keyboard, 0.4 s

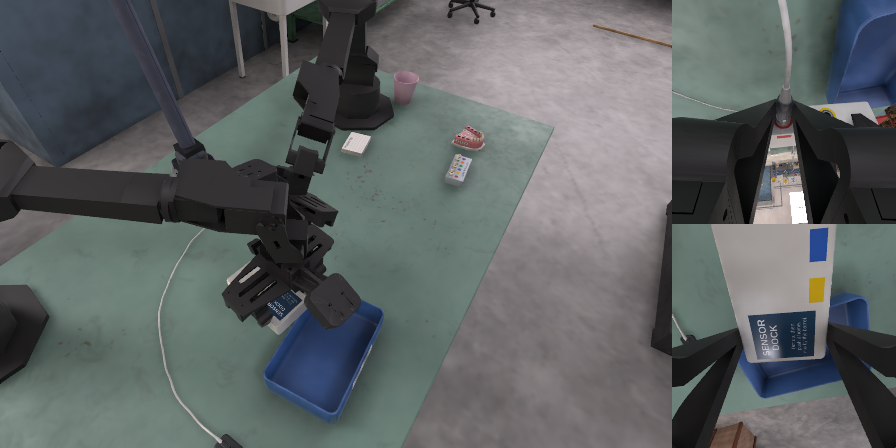R -63 497 286, -2 100 2, 68 0 73, 62. L -83 498 382, -30 81 -50, 75 -13 -65, 12. Camera 608, 2 75 66, 100 -2 0

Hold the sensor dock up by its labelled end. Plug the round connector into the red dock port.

R> s2 x5 L> a2 s3 x10
